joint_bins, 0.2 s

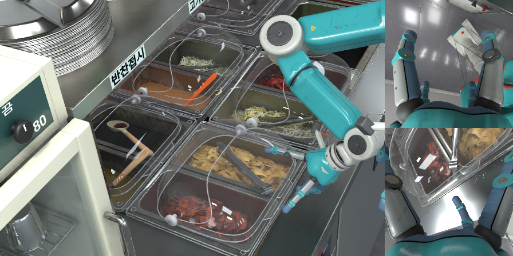R joints 61 59 -93 133 -144 108 151, 355 -347 945, 38 -56 -73, -36 64 -68, 103, tips 0 -98 105, 101 0 104, 0 18 123, -101 0 104. L joints 113 29 -73 79 -66 97 -14, 419 -1 1254, 0 0 -100, 0 -100 0, 126, tips 0 73 123, 73 0 123, 0 -73 123, -73 0 123. Torso joints 544. Camera 1025 391 1944, -38 -67 -64, -82 56 -10

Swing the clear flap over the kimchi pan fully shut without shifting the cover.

134 144 147 136 156 120 123 208 128 128 128 128 128 128 128 128 128 128 128 128 128 128 128 128 128 128 128 255 128 128 128 128 128 128 128 128 128 128 128 128 128
